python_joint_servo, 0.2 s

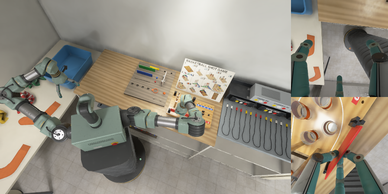R joints 60 128 -94 120 -105 65 9, 101 -597 86, 3 -1 -100, -81 59 -3, 1, tips 0 -10 146, 6 5 146, -6 5 146. L joints 121 46 -93 114 -105 122 -62, 399 213 329, 0 0 -100, 0 -100 0, 142, tips 0 82 147, 71 -41 147, -71 -41 147. Torso joints 428. Base. Camera -330 -201 1277, 47 -11 -87, -24 -97 0
right.servo_j([1.047, 2.231, -1.633, 2.088, -1.833, 1.130, 0.159])
right.gripper.move(0.001)
right.move_thumb(0.000, -0.010, 0.146)
right.move_index(0.006, 0.005, 0.146)
right.move_middle(-0.006, 0.005, 0.146)
left.servo_j([2.105, 0.809, -1.623, 1.997, -1.829, 2.131, -1.090])
left.gripper.move(0.142)
left.move_thumb(0.000, 0.082, 0.147)
left.move_index(0.071, -0.041, 0.147)
left.move_middle(-0.071, -0.041, 0.147)
torso.move(0.428)
base.move(0.000, 0.000, 0.000)

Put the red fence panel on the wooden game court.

right.servo_j([1.070, 2.198, -1.710, 2.077, -1.871, 1.069, 0.208])
right.gripper.move(0.000)
right.move_thumb(0.001, 0.002, 0.139)
right.move_index(-0.005, -0.004, 0.139)
right.move_middle(0.004, -0.002, 0.139)
